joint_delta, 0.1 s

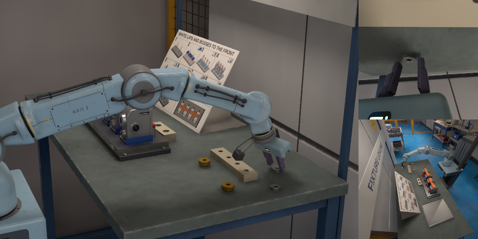R joints 8 69 -1 42 -2 56 -45, 834 -89 24, 38 9 -92, -26 97 -1, 34. Torso joints 522. Base. Camera -62 -1403 707, 40 86 -33, 91 -42 0

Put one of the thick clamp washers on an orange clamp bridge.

R502507501496501496499500
